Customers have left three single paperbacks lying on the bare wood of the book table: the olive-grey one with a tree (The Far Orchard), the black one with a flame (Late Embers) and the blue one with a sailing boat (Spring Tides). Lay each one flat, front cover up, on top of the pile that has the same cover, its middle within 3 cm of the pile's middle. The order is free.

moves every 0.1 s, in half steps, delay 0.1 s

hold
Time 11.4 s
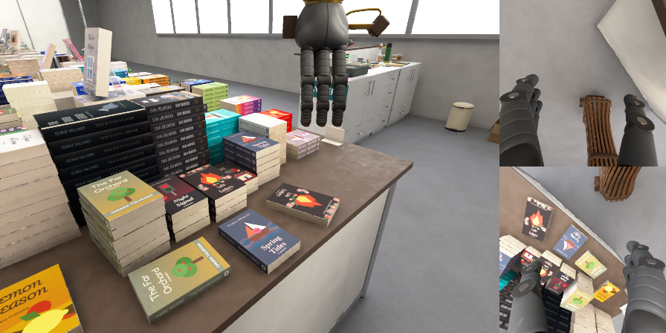C527 R527529364500600500497500400126t500425645i523574647m500574647r477574647e600473408 L440595208500600500503500600126t500576645i523426647m500426647r477426647e525548205

Rt500498499i500503499m500503499r500503499
Rt500490494i500510495m500510495r500510495
Rt500481487i500520489m500520489r500520489
Rt500476482i500524484m500524484r500524484
Rt500480484i500519486m500519486r500519486
Ri500511491m500511491r500511491
hold
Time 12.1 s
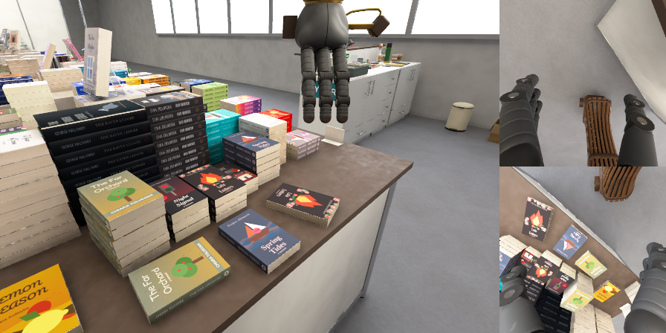C527 R527529364500600500497500400126t500404631i523597633m500597633r477597633e600473408 L440595208500600500503500600126t500576645i523426647m500426647r477426647e525548205

hold
R497502501498502499500t500501501i500499501m500499501r500499501
R485516512491514495500t500510509i500489507m500489507r500489507
R470534523483528489500t500512510i500487508m500487508r500487508
R456556533474540488500t500513511i500488508m500488508r500488508
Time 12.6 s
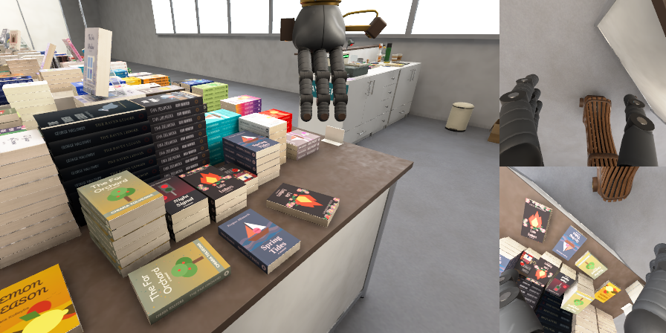C527 R525530365502600497492497400126t500400627i523599631m500599631r477599631e599472408 L440595208500600500503500600126t500576645i523426647m500426647r477426647e525548205

R448574538473548488500t500513510i500490507m500490507r500490507
R448586538472552490500t500513509i500488508m500488508r500488508
R450592533472556494500t500506503i500495502m500495502r500495502
R454598521473558499500t500516507i500490505m500490505r500490505 L503498499
R458602515473558503500t500504502i500498501m500498501r500498501
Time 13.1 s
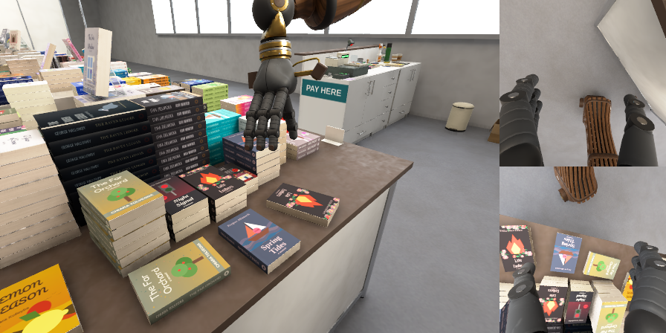C527 R512551373504595469448476418126t500417641i523581642m500581642r477581642e590471407 L439595208500600500503500600126t500576645i523426647m500426647r477426647e525548205

R465600508473558505500t500514506i500493504m500493504r500493504
R471596504475558506500t500524507i500488504m500488504r500488504
R478588501476558506500t500497499i500500501m500500501r500500501
R482578496476560506500i500504499m500504499r500504499
R488568493476560506500
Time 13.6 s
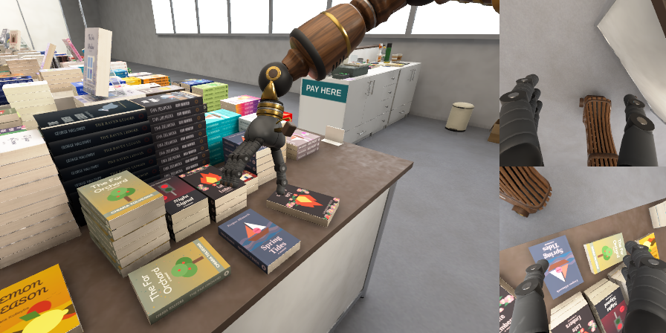C527 R503576376483586452417460460118t500435648i523571647m500571647r477571647e585480408 L440595208500600500503500600126t500576645i523426647m500426647r477426647e525548205

R491558495478558507500
R493542495483550506500
R496528499488540504500
R497522497489534502500e504512501
R496520499490530503500e494502500
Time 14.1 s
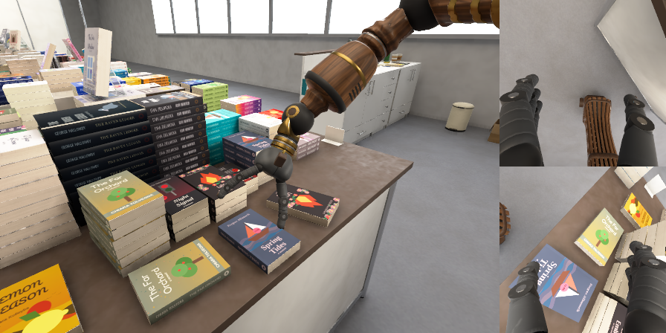C527 R500592375451574454413454517126t500422643i523577645m500577645r477577645e591491410 L440595208500600500503500600126t500576645i523426647m500426647r477426647e525548205

R499516502493526502500e504510501
R502512501494522500500e515516501
R503508503494520500500e516516502
R503508503493520502500e516516502
R502506501493522502500e515514501
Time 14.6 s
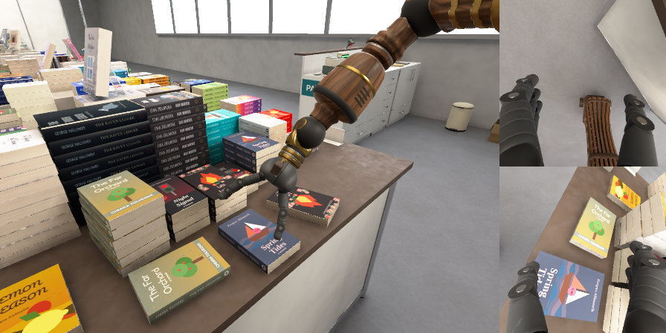C527 R499596376440570461421455542126t500421643i523577645m500577645r477577645e592494410 L440595208500600500503500600126t500576645i523426647m500426647r477426647e525548205

R503510503491532501500
R505514508485548499500
R507516509482554498500
R510510508484550498500
R510506508486548497500e534538493
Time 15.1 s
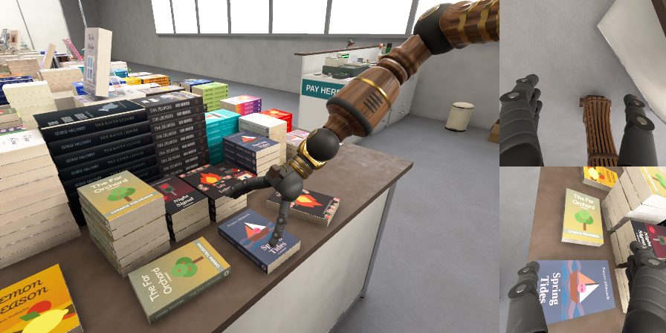C527 R500600378429567478442463572126t500421643i523577645m500577645r477577645e603504410 L440595208500600500503500600126t500576645i523426647m500426647r477426647e525548205

R510504508484550496500e521526495
R512504509481558495500 L498502499
R514500509477564494500
R514498507476566491500
R513498505474564488500
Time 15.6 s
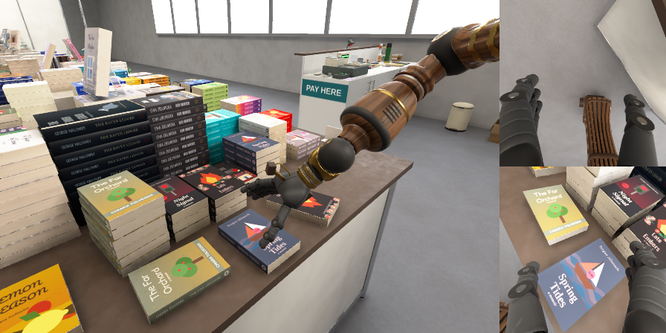C527 R503601381428569504487480597126t500421643i523577645m500577645r477577645e611514408 L439595208500600500503500600126t500576645i523426647m500426647r477426647e525548205

R510498502473562486500
R504498501472562483500
R497502503471562481500
R496512505472558477500
R498524506472552471500
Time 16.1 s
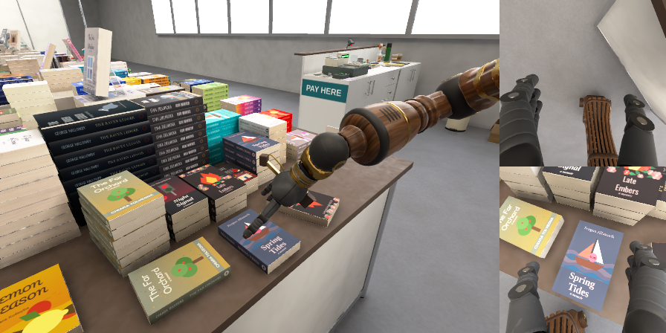C527 R505601382448582523545504589126t500421643i523577645m500577645r477577645e615538398 L440595208500600500503500600126t500576645i523426647m500426647r477426647e525548205

R502536505476542468500
R510544502483528470500
R513536500491514479500
R508516501497506490500
hold
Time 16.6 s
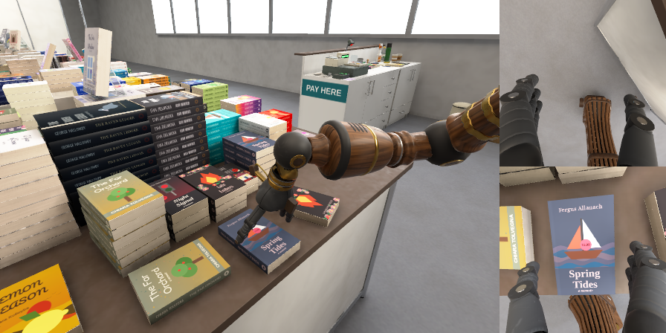C527 R507611383478596518573504568126t500421643i523577645m500577645r477577645e605558384 L440595208500600500503500600126t500576645i523426647m500426647r477426647e525548205

hold
hold
hold
hold
hold
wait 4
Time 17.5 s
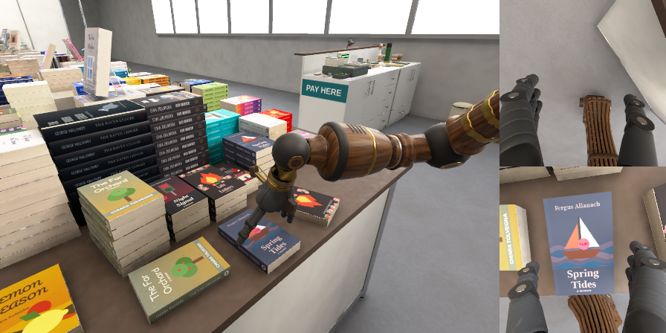C527 R507612383479596519573503568126t500421643i523577645m500577645r477577645e604558384 L440595208500600500503500600126t500576645i523426647m500426647r477426647e525548205

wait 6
R501520498
R501538498
R499540497
R501534498
R501520498
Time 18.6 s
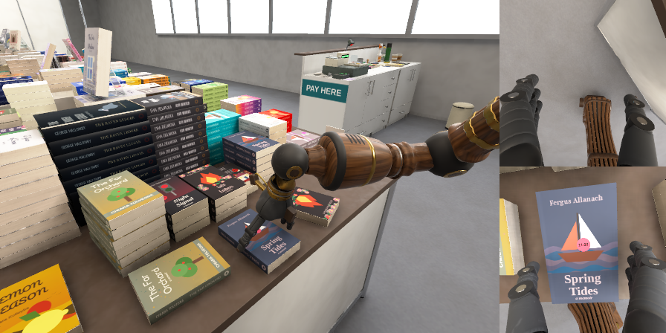C527 R507618383479596519574503568126t500421643i523577645m500577645r477577645e605562379 L440595208500600500503500600126t500576645i523426647m500426647r477426647e525548205

hold
hold
Rt500506502i500494502m500494502r500494502
Rt500509502i500493502m500493502r500493502
hold
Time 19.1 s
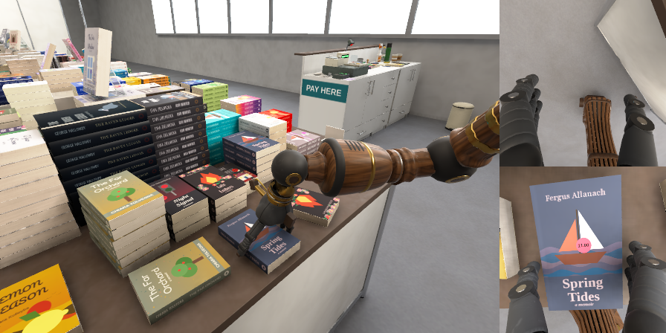C527 R507621383479596519573503568126t500424644i523575646m500575646r477575646e605563378 L440595208500600500503500600126t500576645i523426647m500426647r477426647e525548205

Rt500506500i500495500m500495500r500495500
Rt500498500i500496500m500496500r500496500
Ri500496500m500496500r500496500
Ri500496500m500496500r500496500
Ri500496500m500496500r500496500
R500500500i500496500m500496500r500501500
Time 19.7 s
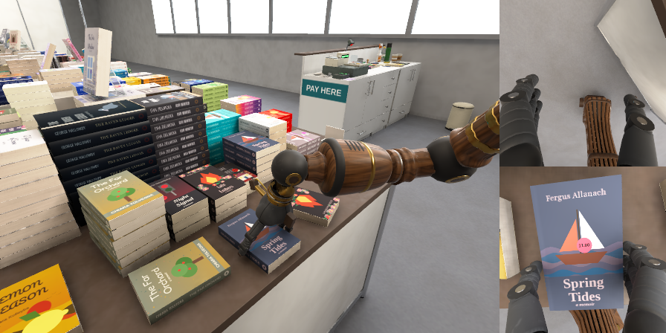C527 R507621383479596519573503568122t500426645i523566647m500566647r477566647e605563378 L440595208500600500503500600126t500576645i523426647m500426647r477426647e525548205

Ri500496500m500496500
Rt500506502i500499500m500499500r500498500
Rt500516504i500494501m500494501r500491501
Rt500526505i500489502m500489502r500486502
Rt500528505i500486502m500486502r500487502
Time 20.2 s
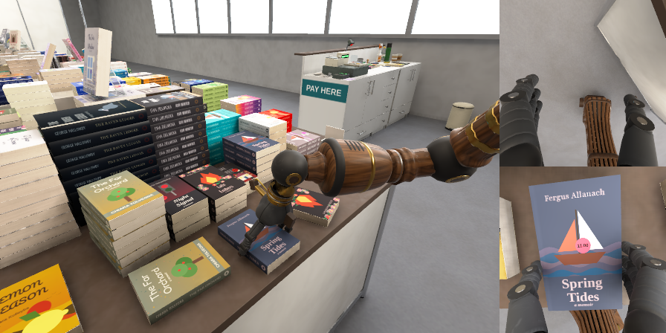C527 R507621383479596518573503568117t500429645i523563647m500564647r477564647e605563378 L440595208500600500503500600126t500576645i523426647m500426647r477426647e525548205

Rt500528504i500484502m500484502r500485502
Rr500484502
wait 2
Rt500521504i500488502m500488502r500489502
Rt500507502i500496501m500496501r500496501
Rt500499500i500501500m500501500r500501500
Rt500498500i500502500m500502500r500502500
Rt500498500i500503500m500503500r500503500
Rt500497500i500504500m500504500r500504500
Rt500496499i500508500m500508500r500507500
Rt500498500
Rt500501501
